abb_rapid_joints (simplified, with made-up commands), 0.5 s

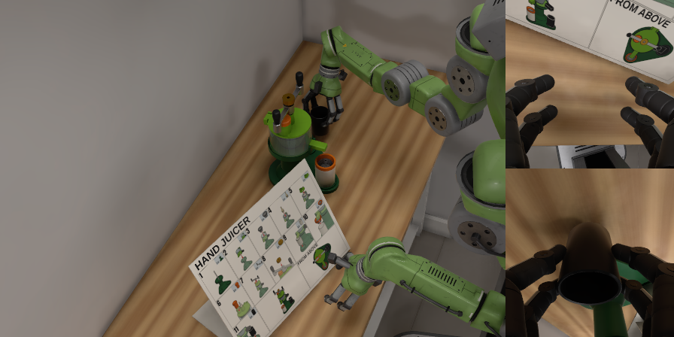R joints 47 20 47 20 160 113 -53, 476 -520 78, 14 27 -95, -85 52 2, 43, tips 19 -30 146, 18 29 146, -18 28 146, -18 -28 146. L joints -20 -52 39 113 161 85 -105, 350 73 87, 42 -25 -87, -22 -96 17, 72, tips 19 44 146, 18 -44 147, -18 -44 147, -18 43 147. Torso joints 839. Base. Camera 269 1029 1572, 18 -65 -74, -98 -19 -8
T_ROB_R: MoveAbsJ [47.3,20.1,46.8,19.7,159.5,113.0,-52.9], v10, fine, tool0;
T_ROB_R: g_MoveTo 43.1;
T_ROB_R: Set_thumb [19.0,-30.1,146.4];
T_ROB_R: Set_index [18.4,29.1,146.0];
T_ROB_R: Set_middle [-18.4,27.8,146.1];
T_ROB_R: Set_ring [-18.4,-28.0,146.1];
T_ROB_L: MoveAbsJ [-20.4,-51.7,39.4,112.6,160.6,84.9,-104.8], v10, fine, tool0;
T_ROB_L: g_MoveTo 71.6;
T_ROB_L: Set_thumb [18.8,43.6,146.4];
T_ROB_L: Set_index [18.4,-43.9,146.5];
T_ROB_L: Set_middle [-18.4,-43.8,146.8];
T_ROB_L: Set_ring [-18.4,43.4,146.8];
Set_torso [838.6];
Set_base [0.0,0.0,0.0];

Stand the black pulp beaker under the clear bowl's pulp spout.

T_ROB_R: MoveAbsJ [41.5,14.5,50.1,24.3,160.3,114.2,-49.5], v150, fine, tool0;
T_ROB_R: g_MoveTo 28.1;
T_ROB_R: Set_thumb [18.8,-18.5,143.8];
T_ROB_R: Set_index [18.4,12.2,141.6];
T_ROB_R: Set_middle [-18.4,11.5,141.8];
T_ROB_R: Set_ring [-18.4,-11.8,141.9];
T_ROB_L: MoveAbsJ [-20.4,-51.9,39.7,112.9,160.4,85.4,-105.0], v10, fine, tool0;
T_ROB_L: g_MoveTo 71.8;
T_ROB_L: Set_thumb [18.8,43.2,146.4];
T_ROB_L: Set_index [18.4,-43.8,146.6];
T_ROB_L: Set_middle [-18.4,-43.5,146.8];
T_ROB_L: Set_ring [-18.4,43.2,146.8];
Set_torso [836.1];
